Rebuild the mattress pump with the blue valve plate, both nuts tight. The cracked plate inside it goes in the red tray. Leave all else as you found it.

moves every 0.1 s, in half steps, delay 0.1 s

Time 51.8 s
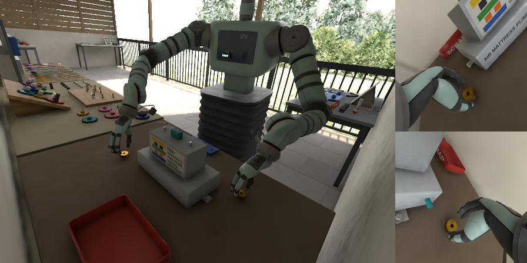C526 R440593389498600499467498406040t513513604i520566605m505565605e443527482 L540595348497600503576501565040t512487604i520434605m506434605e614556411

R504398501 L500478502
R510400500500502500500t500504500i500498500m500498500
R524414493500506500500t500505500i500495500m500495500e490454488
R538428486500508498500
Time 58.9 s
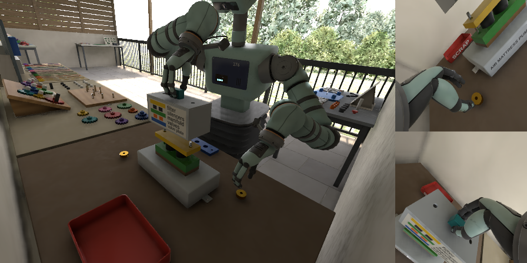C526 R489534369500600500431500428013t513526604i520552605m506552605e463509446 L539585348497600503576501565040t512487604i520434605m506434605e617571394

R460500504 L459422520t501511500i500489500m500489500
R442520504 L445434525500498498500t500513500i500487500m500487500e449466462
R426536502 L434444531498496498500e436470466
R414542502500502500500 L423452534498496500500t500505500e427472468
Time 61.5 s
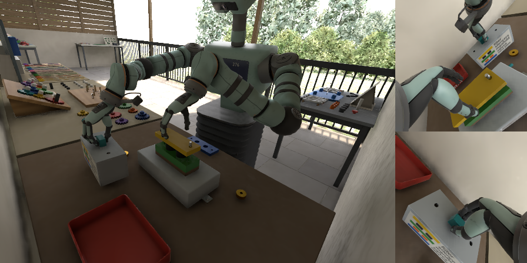C526 R433576368500600500430500428013t514526604i519552605m505551605e443535460 L490563369500600500570500572068t513501604i520420605m506420605e572554381

Rt500515495m500493497
hold
R502496502 L503500503
R502500502500494500500 L503514503
R502504502500488500500 L503526503500502500500t500497500i500503500m500503500
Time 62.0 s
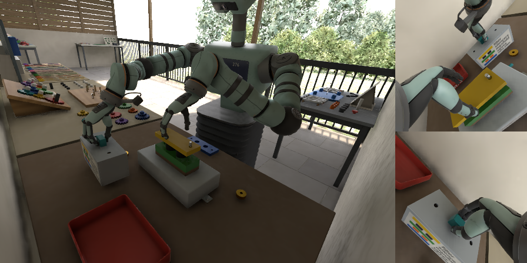C526 R433576368500600500430500428013t513526604i519552605m506551605e443535460 L490564369500600500570500572068t513501604i520420605m506420605e572554381

R502510502500490500500 L503528503t500495500i500505500m500505500
R502516502500494500500t500511497i500495499m499495498 L503524503t500495500i500505500
R502512502t500504499i500498499m500498499 L502512502t500495500i500505500m500505500
R501504504t500499500i500501500m500501500 Lt500495500i500505500m500505500
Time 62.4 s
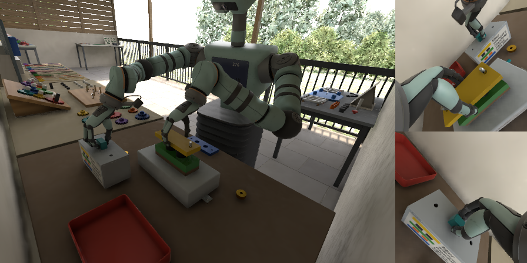C526 R433579368500600501436501424013t513526604i519552605m505551605e442537461 L490570369500600500570500571060t513497604i520425605m506424605e574558382

Rt500499500 Lt500495500i500505500m500505500
Rt500498500i500502500m500502500 Lt500495500i500505500m500505500
Rt500498500i500503500m500502500 Lt500495500i500501500m499500500
Rt500494500i500506500m500507500 Lt500495500i500503500m500503499
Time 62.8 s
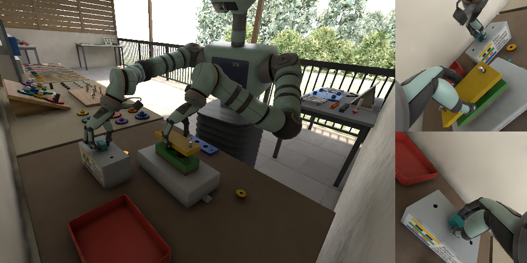C526 R433580368500600500436501423018t513523604i520554605m506554605e442537461 L490571369500600500570500571051t513493604i520429605m506429606e574558383

R503498503t500495500 Lt500489499i499506500m500506499
Lt501483498i499509499m500509498
R502496502i500502500m500502500
Lt501483498i500510499m500510498
R502482502 L502484502
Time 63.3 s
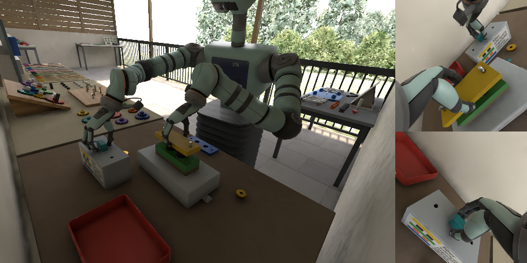C526 R433580368500600501436501423029t513519604i520560605m506560605e442537461 L490571369500600500570500571049t513491604i520430605m506429605e574558383

R502460502 L502460502
R503444503t500494500i500506500m500506500 L502442502
R507444504t500488500i500512500m500512500 L503434503
R520454504t500484500i500516500m500516500 L506444499
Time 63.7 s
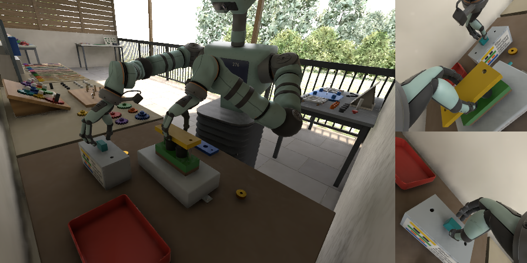C526 R433573368500600500436500423031t513517604i520561605m506561605e442534461 L490564369500600500570500571049t513491604i520430605m506430605e573554381

R540468503500502500500t500485500i500514500m500514500 L512464490
R567478502e513488486 L528484475
R589478503500504500500 L546498459
R603476504 L561506446e552518497
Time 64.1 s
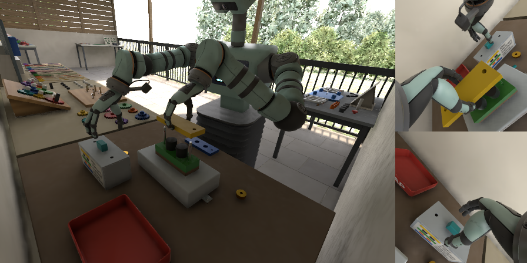C526 R442566368500600500435500424065t513501604i520578605m506578605e443531459 L493556366500600500570500571049t513491604i520430605m506430605e574549379

R608476503500504500500 L571510436e558522498
R608474503500504500500 L575510430e562516499
R606476503500504500500 L575510430498498500500e559512503
R600476503 L574512432
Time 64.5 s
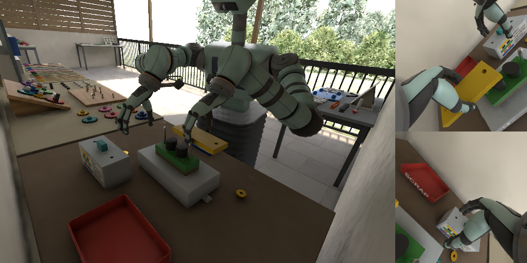C526 R465562368500600500433500426068t513499604i520579605m506579605e449529453 L508559351500600501570500571049t513491604i520430605m506430605e588552378

R591480505500504498500 L571518436
R574496506 L564524440
R556516504 L557530447
R534530503500500500500 L549540453
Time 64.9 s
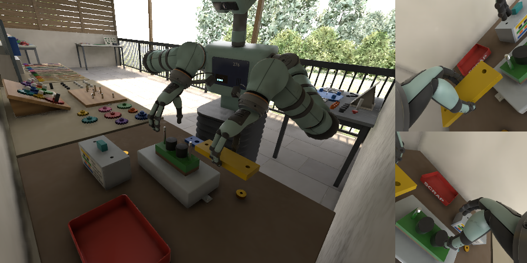C526 R485559368500600500431500428068t513499604i520579605m506579605e459526447 L524563336500600500570500571049t513491604i520430605m506430605e599554379

R514536503 L541548462
R505528503 L533556468e512532519
L528566475
L520572482
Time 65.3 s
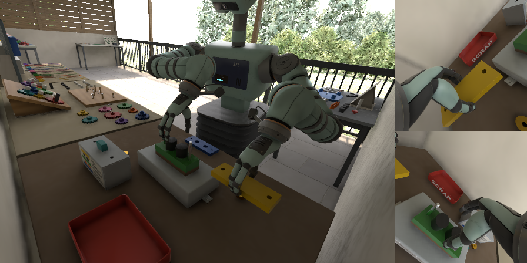C526 R490566368500600500431500428068t513499604i520579605m506579605e462530446 L533575327500600500570500571049t513491604i520430605m506430605e605559382

R499496504 L514576491
L509572498
L504554501
L500532502
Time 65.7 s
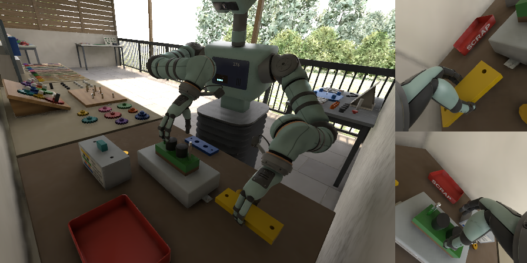C526 R490566368500600500431500428068t513499604i520579605m506579605e462530446 L537592323500600500570500572049t513491604i520430605m506430605e607566387

hold
L500498502
hold
hold
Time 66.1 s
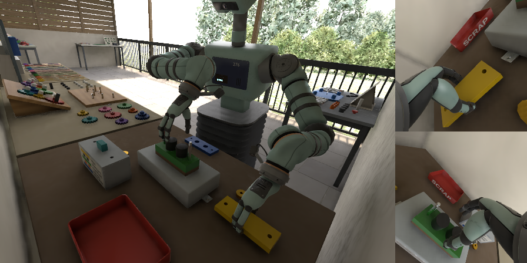C526 R490566368500600500431500428068t513499604i520579605m506579605e462530446 L537597323500600500570500572049t513491604i520430605m506430605e607568388

hold
hold
R499498504 L497494503
R497498505 Lt502483498i499509500m499509499
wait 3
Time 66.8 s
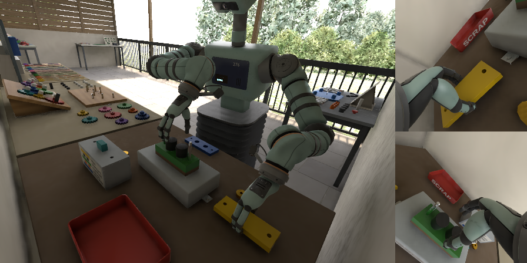C526 R490567369500600500431500428068t513499604i520579605m506579605e461530446 L537597323500600500570500572049t514492604i520430605m505430605e606568388

R499516504500502500500 L500510502502498502500
R499536504 L500522502t501487499i499507499m500506499
R499552504 L501518504t500496500i500502500m500502500
R499558504t500504500i500496500m500497500 L499508504t500501500i500499500m500499500
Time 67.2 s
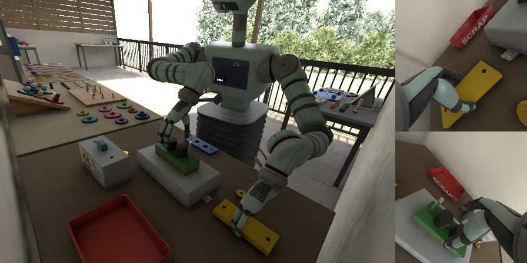C526 R490572369500600500430500429068t513499604i520579605m506579605e462533446 L537600323499600501569500572049t514492605i520430605m505430605e606569389

R499548504t500506500i500494500m500495500 Lt500501500i500499500m500499500
R499532504t500506500i500494500 Lt500501500i500498500m500498500
R501514504t500506500i500494500m500495500 Lt500502500i500497500m500497500
Rt500506500i500494500m500495500 Lt500506500i500494500m500494500
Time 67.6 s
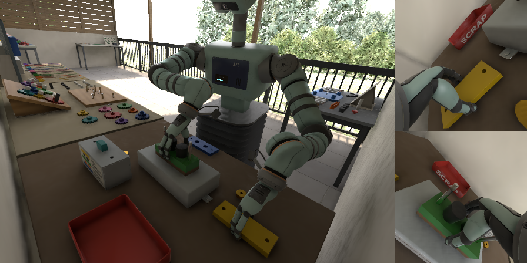C526 R490582369500600500430500429058t513504604i520574605m506575605e462539447 L537601323499600501569500572053t514494605i520428605m505428605e606570389

Rt500505500i500494500m500495500 Lt499507500i500493500m500490500
Rt500501500i500500501m500495500 Lm500491500
Rt500502500i500499500m500499500 Lm500493500
Rt500508500i500496500m500498500 Lm500496499
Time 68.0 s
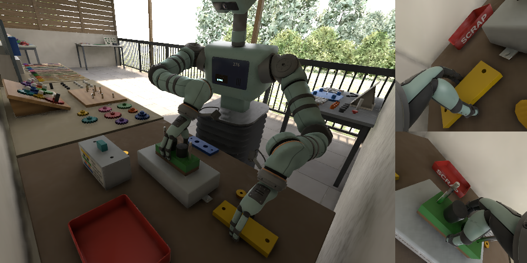C526 R490583369500600500430500429052t513506604i520571606m506571605e462539447 L537601323499600501569500572068t513501605i520421605m505419605e606570389

Rt500515499i500492499m500495499
Rt501518498i499491499m500492498 Lm500501500
R499492504 L500492502m500503501
R499470504t501518498i499490499m499491498 L500472502m500504501
R500444502m499492499 L499452504t500497500i500502500m500503500
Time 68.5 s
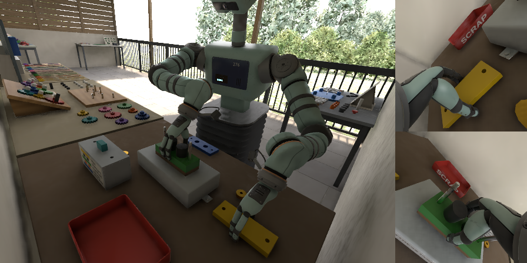C526 R490582369500600500430500429049t513508604i520570605m506570605e462539447 L537601323499600501569500572070t513501605i520421605m505418605e606570389

R500424502 L496446509t500492500i500508500m500507500
R499414504e498450491 L491452514t500488500i500511500m500512500
R499412504 L473464529t500489500i500511500m500512500
R499418504 L455470546t500499500i500500499m500501500
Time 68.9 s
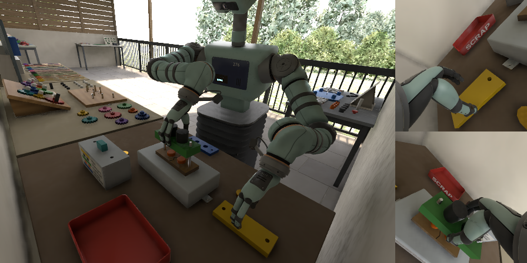C526 R490568369500600500430500429049t513508604i520570605m505570605e461531446 L536591325499600501569500572055t513495605i520427605m505425605e607566387

R496436507 L440468559t500495500i500503500m500502500
R489456514 L430466569t500499500m500503500
R476480527 L427466572t500496500i500505500m500505500e447506499
R458496542 L427466572i500501500m500501500
